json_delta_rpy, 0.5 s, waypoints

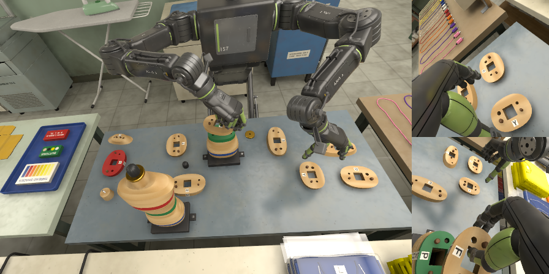R 483 -61 241, -1 -4 -100, 33 94 -4, 29, tips 15 25 124, 23 69 125, 6 69 125, -10 43 56, -22 41 51. L 570 226 153, 0 0 -100, -6 -100 0, 93, tips 15 7 124, 21 -101 126, 4 -101 125, -13 -101 122, -28 -101 104. Base. Camera 917 -83 738, -62 -8 -78, 1 99 -11

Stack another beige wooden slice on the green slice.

{"right": {"position": {"x": -16.0, "y": 10.6, "z": -12.7}, "rotation": {"roll": -0.2, "pitch": 1.1, "yaw": 19.9}, "grip": 0.14, "thumb": {"thumb_x": 2.9, "thumb_y": 27.9, "thumb_z": -10.0}, "index": {"index_x": -1.6, "index_y": -14.1, "index_z": -4.0}, "middle": {"middle_x": -0.4, "middle_y": -13.0, "middle_z": -5.0}, "ring": {"ring_x": -0.1, "ring_y": 0.3, "ring_z": -0.1}, "little": {"little_x": 0.6, "little_y": -0.4, "little_z": 0.5}}, "left": {"position": {"x": 0.0, "y": 0.3, "z": -0.1}, "thumb": {"thumb_x": -0.1, "thumb_y": 0.7, "thumb_z": 0.0}, "index": {"index_x": 0.0, "index_y": 0.1, "index_z": 0.1}, "middle": {"middle_x": 0.0, "middle_y": 0.2, "middle_z": 0.0}, "ring": {"ring_x": 0.0, "ring_y": -0.2, "ring_z": 0.0}, "little": {"little_x": 0.0, "little_y": -0.2, "little_z": 0.0}}, "base": {"forward": 0.0, "left": -0.1, "turn_left": 0.0}}
